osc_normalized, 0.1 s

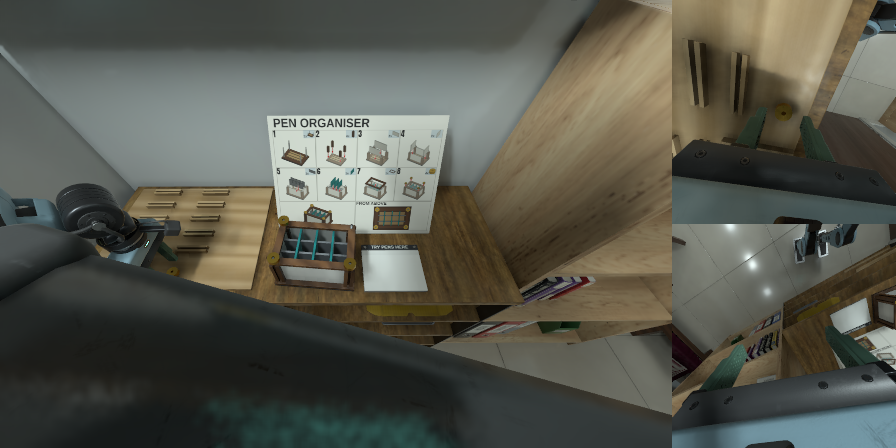R 290 -321 359, 0 0 -100, 0 100 0, 110. L 272 468 43, -1 0 -100, -96 -28 1, 48. Base. Head 15 53. Camera 142 19 541, 58 15 -80, 26 -97 0

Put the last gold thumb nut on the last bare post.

[0.000, 0.000, 0.000, 0.000, 0.000, 0.000, -1.00, 0.000, 0.001, -0.037, 0.000, 0.000, 0.000, 0.13, 0.000, 0.000, 0.000, 0.000, 0.000]
